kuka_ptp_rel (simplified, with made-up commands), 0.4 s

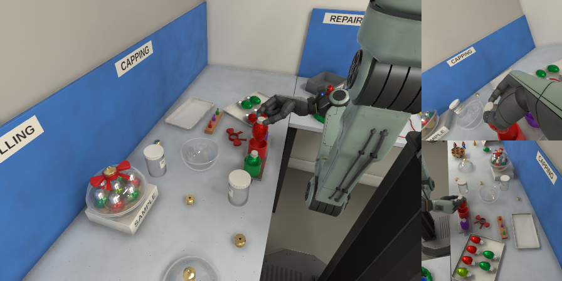R joints 96 4 116 77 -106 11, 284 -324 182, 68 61 -41, 67 -74 1, 11, tips 20 35 148, 22 77 150, 8 54 76, -14 52 68. Torso joints 608. Base. Camera 275 452 713, 20 -74 -64, -97 -25 -1

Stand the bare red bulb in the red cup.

PTP_REL {A1 -0.15, A2 -0.95, A3 -2.16, A4 -1.34, A5 0.62, A6 -3.09}
GRIP(0.0)
